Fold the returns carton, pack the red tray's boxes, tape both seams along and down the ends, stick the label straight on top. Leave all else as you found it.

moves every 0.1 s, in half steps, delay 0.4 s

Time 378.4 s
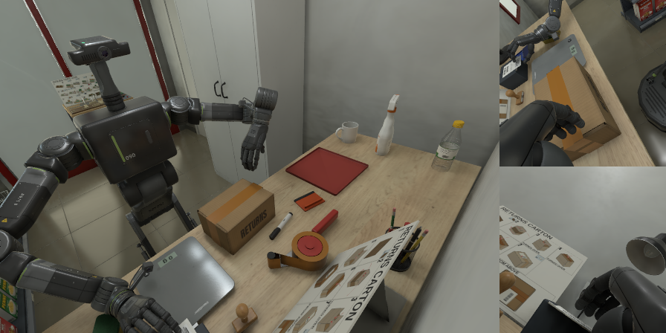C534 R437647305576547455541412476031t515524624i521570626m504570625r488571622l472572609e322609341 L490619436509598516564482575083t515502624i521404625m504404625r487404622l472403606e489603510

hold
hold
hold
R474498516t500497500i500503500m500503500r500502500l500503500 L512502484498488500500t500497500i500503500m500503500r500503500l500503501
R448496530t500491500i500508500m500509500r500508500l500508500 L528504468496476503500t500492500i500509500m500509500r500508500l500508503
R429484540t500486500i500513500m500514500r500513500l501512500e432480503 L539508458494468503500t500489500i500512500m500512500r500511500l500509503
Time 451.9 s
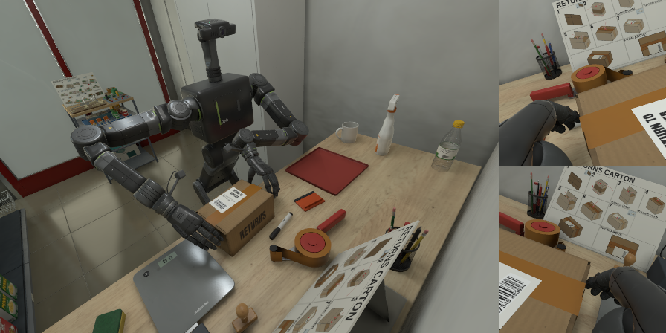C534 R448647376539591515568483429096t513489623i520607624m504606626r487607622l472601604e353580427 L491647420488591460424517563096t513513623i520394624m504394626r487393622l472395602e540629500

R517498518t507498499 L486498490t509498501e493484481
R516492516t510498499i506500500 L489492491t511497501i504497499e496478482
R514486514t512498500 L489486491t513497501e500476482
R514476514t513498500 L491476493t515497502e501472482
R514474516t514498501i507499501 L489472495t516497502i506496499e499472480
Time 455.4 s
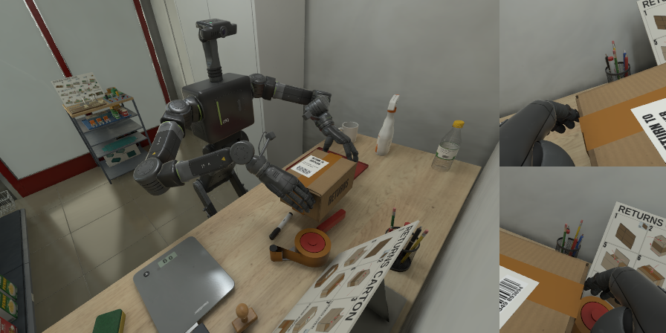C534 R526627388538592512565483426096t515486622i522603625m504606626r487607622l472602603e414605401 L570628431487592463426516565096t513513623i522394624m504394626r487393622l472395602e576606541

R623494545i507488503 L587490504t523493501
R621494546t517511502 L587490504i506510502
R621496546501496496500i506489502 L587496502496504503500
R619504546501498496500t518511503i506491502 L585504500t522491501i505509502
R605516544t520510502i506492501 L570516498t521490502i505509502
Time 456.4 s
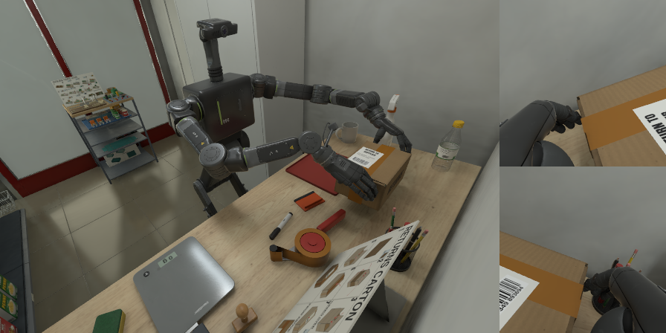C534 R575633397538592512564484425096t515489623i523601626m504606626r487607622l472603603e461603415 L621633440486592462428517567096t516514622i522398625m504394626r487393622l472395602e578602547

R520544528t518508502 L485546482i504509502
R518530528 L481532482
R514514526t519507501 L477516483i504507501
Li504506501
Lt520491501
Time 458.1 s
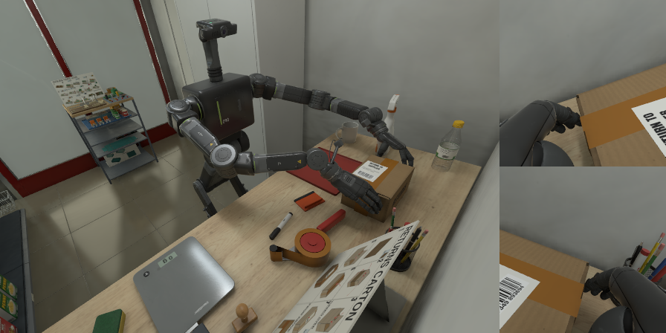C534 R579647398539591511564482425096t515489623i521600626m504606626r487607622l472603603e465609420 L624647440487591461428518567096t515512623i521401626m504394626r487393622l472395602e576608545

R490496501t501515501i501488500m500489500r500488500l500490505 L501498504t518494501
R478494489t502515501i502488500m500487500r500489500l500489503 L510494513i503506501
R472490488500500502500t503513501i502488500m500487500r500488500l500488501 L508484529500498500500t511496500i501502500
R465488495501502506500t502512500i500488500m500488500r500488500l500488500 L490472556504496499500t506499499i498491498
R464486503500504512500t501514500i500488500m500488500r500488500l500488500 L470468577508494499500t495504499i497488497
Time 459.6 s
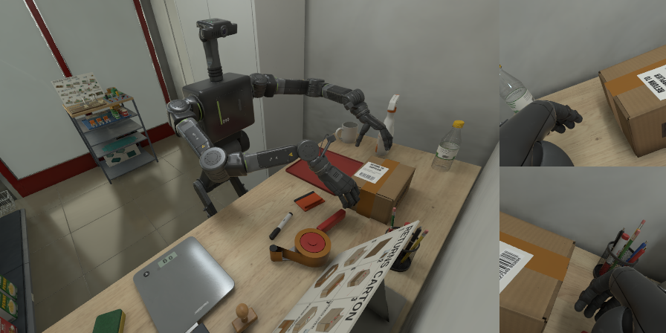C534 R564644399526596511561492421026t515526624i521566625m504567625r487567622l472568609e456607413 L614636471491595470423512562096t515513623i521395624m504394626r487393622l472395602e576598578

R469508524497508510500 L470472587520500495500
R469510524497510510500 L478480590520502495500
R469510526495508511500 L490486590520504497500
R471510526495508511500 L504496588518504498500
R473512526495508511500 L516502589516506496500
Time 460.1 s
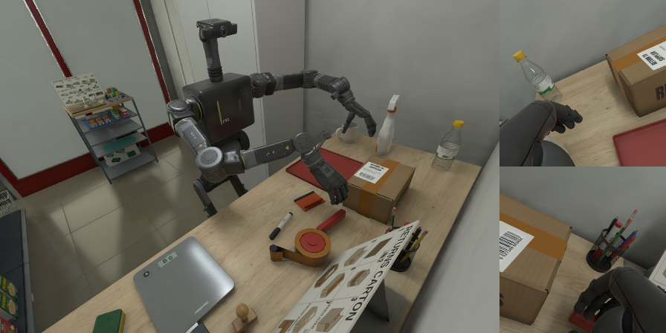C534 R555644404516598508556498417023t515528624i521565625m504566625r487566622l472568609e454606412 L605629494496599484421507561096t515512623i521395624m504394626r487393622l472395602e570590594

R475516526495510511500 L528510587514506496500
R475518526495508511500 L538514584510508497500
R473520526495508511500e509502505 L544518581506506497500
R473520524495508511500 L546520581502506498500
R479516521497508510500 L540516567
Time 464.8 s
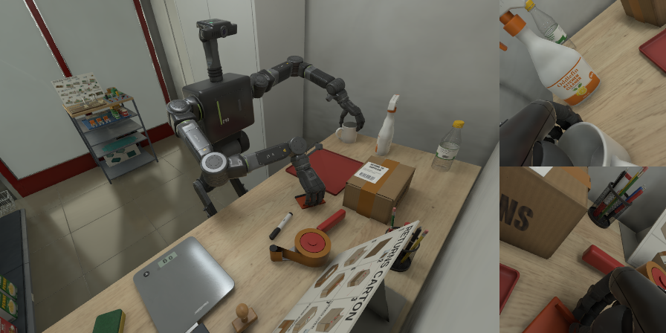C534 R543661416500600500546500411000t516538624i520555625m504552625r487548621l472550609e455613415 L616645532500600500427500568071t515495625i521409625m504408625r487414622l472413609e556578612

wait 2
R498494500 L498494500
R498486500 L498486500
R498474498t500519492m501494497 L498472500
R498460498 L498454498
R496458499e505476493 L496456499
L496470499
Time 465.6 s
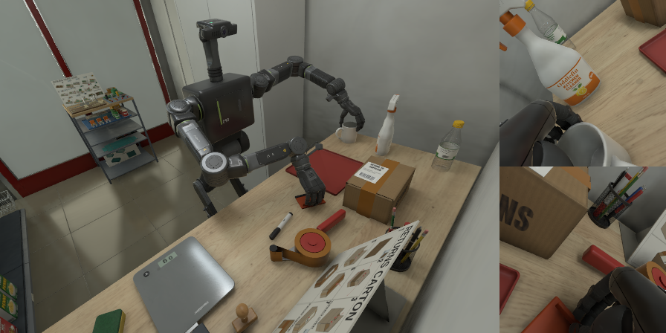C534 R543660416499600500546500411000t516538624i520555625m504552626r487548621l472550609e455613415 L616645532500600500427500569071t516495625i521409625m504409625r487414622l472413609e556578612

hold
hold
R498498500
R496496499 L493494495
R482484488 L475490465500502500500
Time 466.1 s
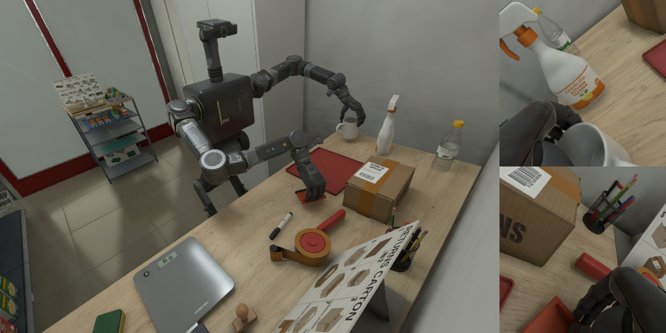C534 R543653416500600500546500411000t516538624i520555625m504552626r487548621l472550609e456609413 L616638532500600500427500569071t516495625i521409625m504409625r487414622l472413609e555577613

R468472476t499519493r501498499 L452484432500504500500
R455468468 L439482408500506500500
R447476469 L436482406
R438486472 L436482406500506500500
R434492477 L437482408500506500500t499478498m501507499
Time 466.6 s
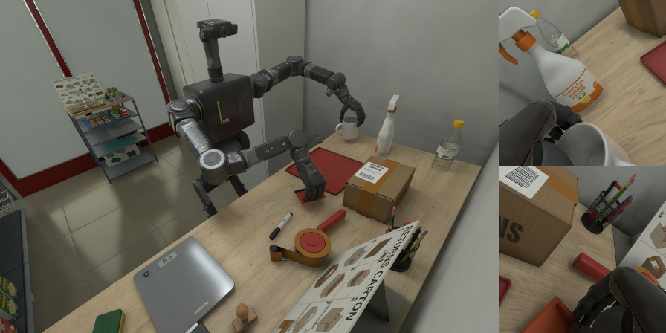C534 R541651414500600500546500411000t516538624i520555625m504552626r487548621l472550609e453608412 L612638526500600500428500569071t516495625i521409625m504409625r487414622l472413609e557579611

R430496479500502500500e438496476 L437482408500506500500e544534437
R430498479e436494479 L437484408500506500500
R429500480 L435482410500506498500
R428500478 L429486411500506500500
R429500480 L425486413500506500500
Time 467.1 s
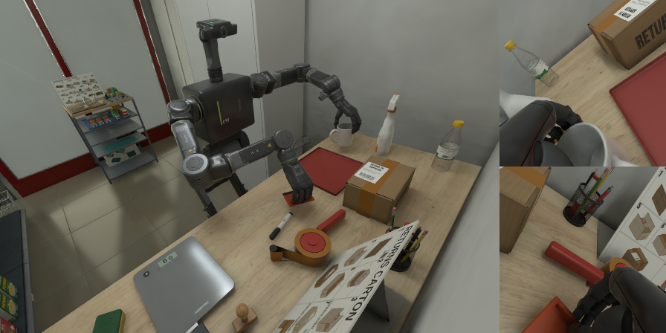C534 R527648408500600500546500411000t516538624i520555625m504552626r488548621l472550609e440608406 L598634504499600500431500572071t515495625i521410625m504409625r487414622l472413609e567588600

R428498478500502500500 L422488416500506500500
R429498480 L420490418500506500500
R429498480 L418492420500506500500
R429500480e429486496 L415494425500508500500e516518399
R429500480 L411496430t501478499i499513500e510514400
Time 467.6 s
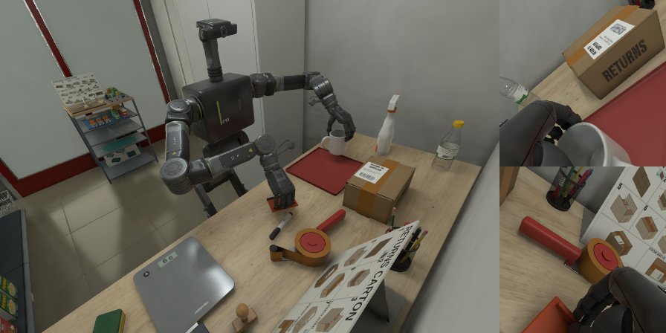C534 R511649402500600500545500411000t516538624i520555625m504552626r488548621l472550609e423607402 L582632483500600500435500576071t515495624i521410625m504409625r487414622l472413609e576595580

R430498479 L408496434500506498500
R430498479500502500500 L406498436500506500500
R430500479 L405500441500508500500
R429500480 L403502445500506500500
R431500481 L402504447498506500500
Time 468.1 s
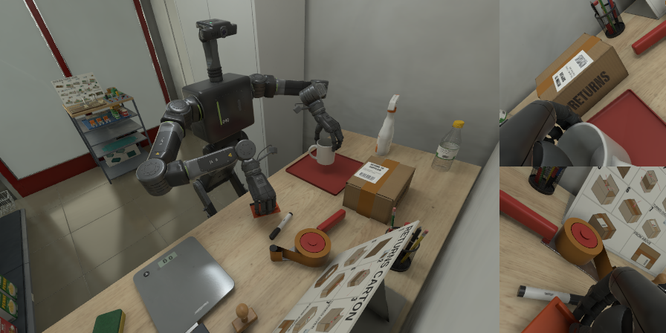C534 R493649397500600500544500410000t516538624i520555625m504552626r488548621l472550609e406605401 L560631464500600500439500579071t515495624i521410625m504409625r487414622l472413609e579600555

R430498479500502502500t498519492i501488496r500499499 L400506449498506500500e470510397
R431498481 L400506451500506500500e466506400
R433500481 L400504451500506500500e458504399
R439508484i499490496 L400504451500506500500e452506404
R448516487 L405506453498506500500e447508410
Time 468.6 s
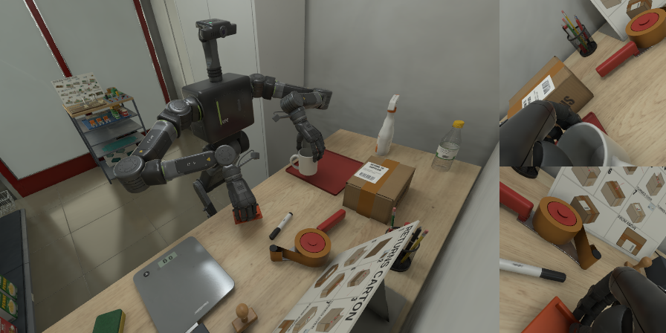C534 R478649392500600500543500410000t516538624i520555625m504552626r488548621l472550609e388601405 L539633451500600500443500582071t515495624i521410625m504409625r487414622l472413609e574604531

R465526493 L418516463e452512428
R481532497 L438528472500504500500t502478499e459516449
R496536501 L466540487e475522477
R500536502 L487544494e487524496
R503528504 L498536502e497520505
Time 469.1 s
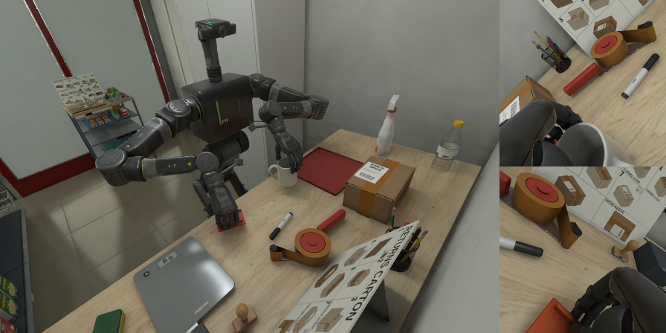C534 R464652388499600500543500410001t515537624i522554625m504552626r488549621l472550609e375597410 L516635439500600500446500584071t515495624i521410625m504409625r487414622l472413609e563606509

R501516504 L501522504e499512504
R501506504 Le500504502
hold
hold
R500498502 L500496502
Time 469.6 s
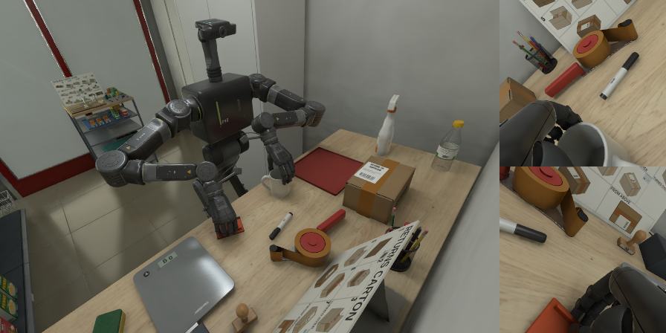C534 R464660388499600500543500410001t515538624i522554625m504552626r488549621l472550609e375599410 L511645437500600500447500585071t516495625i521410625m504409625r487415622l472413609e560610507

hold
hold
Lt499478499r501502500
L501498506
L503498506
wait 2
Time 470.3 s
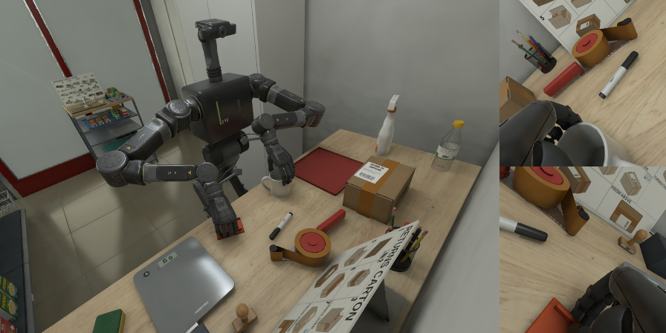C534 R464661388499600500543500410001t516537624i522554625m504552626r488549621l472550609e375599410 L511645437500600500447500585071t516495625i521410625m504409625r487415622l472413609e560610507

hold
Rt499510497i499495499m500497499r500499500 L500500502t500489500i499506500m500504500r500501500
Rt500501500i500499500m500499500r500499500 Lt500501500i500501500m500501500r500501500
Rt500499500i500501500m500501500r500501500l500501500 Li500499500m500499500r500499500l500499500
Rt500499500i500502500m500502500r500502500l500502500 Lt500501500i500498500m500498500r500498500
Rt500499499i500502499m500503499r500503500l500503500 Lt500501500i500498500m500497500r500497500l501500500
Rt500498500i500503500m500503500r500504500l500504500 Lt500502500i500497500m500497500r500497500l501499500
Rt499492500i500508500m500511500r500511500l500511500 Lt500509500i500492500m500492500r500488500l500491497
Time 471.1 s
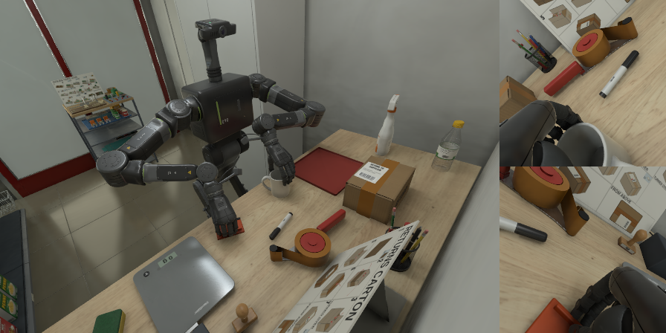C534 R464660388499600500543500410003t516536625i522555626m504552626r487549621l472550609e375599410 L512645438500600500447500585074t515498624i521409625m504408625r488414622l472413609e560611507

R500494502t499487500i499513500m500514500r500516500l499517500 L501496504t500513499i500488499m500488500r500483500l500486495
R500478502t499481500i499516500m500517500r500519500l500522500 L501480504t500511498r500487500l500487494
R500456502t500487500m500512500 L501458504r500492499l500491496
R501432504t500495500r500509500 L500434502
R500418502t500501500 L500420502e503454481
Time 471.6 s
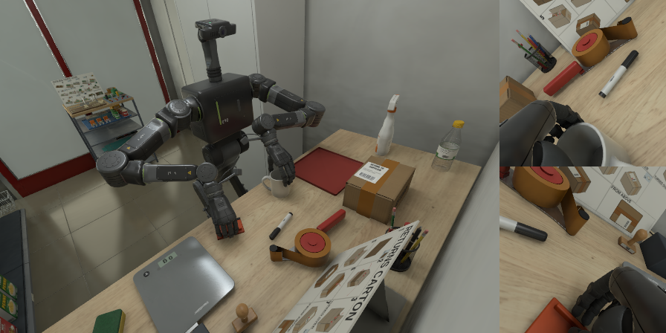C534 R464661388499600500543500410020t515529625i522564626m504563626r487560621l472561609e375599410 L511645438500600500447500585093t515507624i521399625m504399625r487402622l472404607e560611507

R497418494 L506412503t500501500r500499500e512428486
R496426486 L517410508e522402497
R495432480 L541424521e538410527
R495434480 L567446529e546442554
R496432482 L584464537e548474572
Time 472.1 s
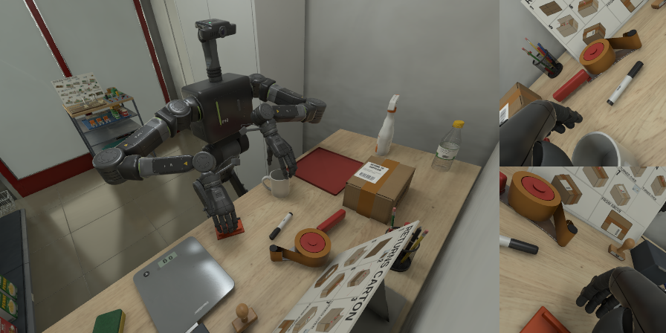C534 R463646387499600500543500410042t515518625i521575626m504575626r487575621l472577609e374595410 L512631438500600500447500585096t515512623i521395624m504394625r487394621l473397603e561602504

R496432482 L590472538
R495436480 L590474540
R493438481 L584476537
R496458488 L554482525
L524492513
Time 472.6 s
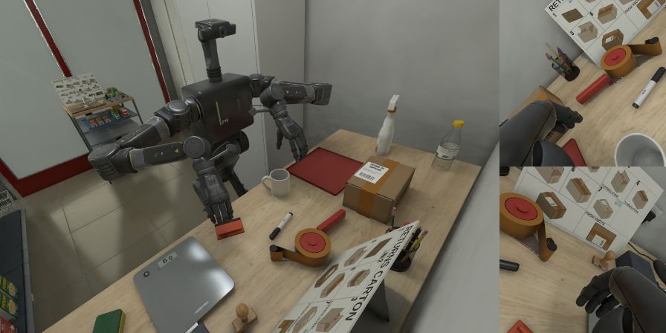C534 R462631382499600500543500410042t515518625i521575626m504575626r487576621l472577609e373591410 L527619444500600500447500585096t515512623i521395624m504394625r487393621l473397603e571589517

hold
hold
hold
R501498504
hold
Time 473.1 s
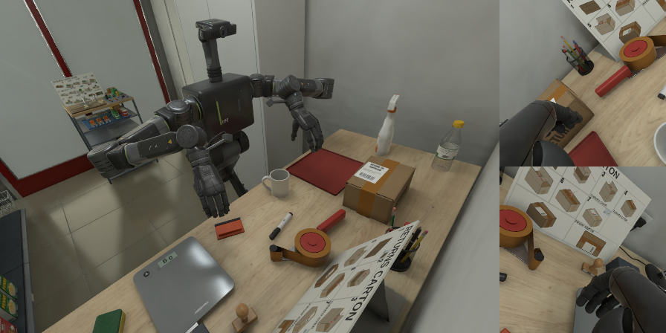C534 R461623380499600500543500410042t515518625i521575626m504575626r487576621l472577609e373589410 L538615448500600500447500585096t515512623i521395624m504394625r487393621l473397603e576589527

R503498508
hold
L500498502
hold
hold
hold
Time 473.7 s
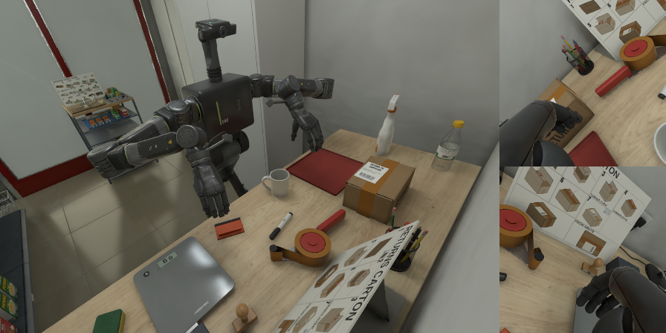C534 R462623380499600500543500410042t515518625i521575626m504575626r487576621l472577609e374589410 L538615448500600500447500585096t515512623i521395624m504394625r487393621l473397603e576589527

hold
hold
hold
hold
hold
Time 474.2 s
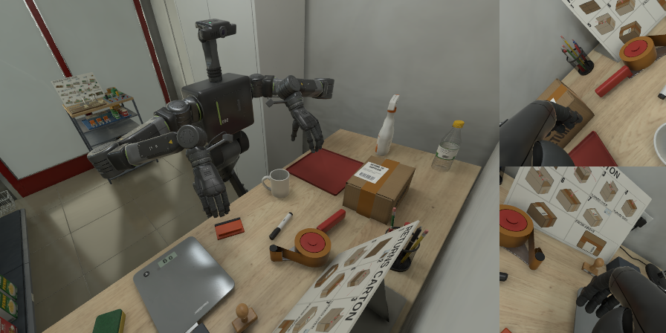C534 R462623380499600500543500410042t515518625i521575626m504575626r487576621l472577609e374589410 L538615448500600500447500585096t515512623i521395624m504394625r487393621l473397603e576589527

hold
hold
hold
hold
hold
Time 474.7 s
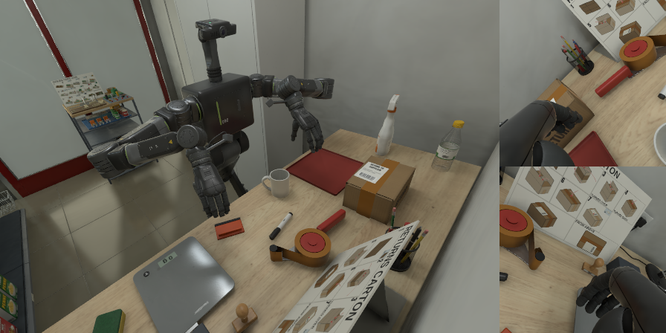C534 R462623380499600500543500410042t515518625i521575626m504575626r487576621l472577609e374589410 L538615448500600500447500585096t515512623i521395624m504394625r487393621l473397603e576589527

done
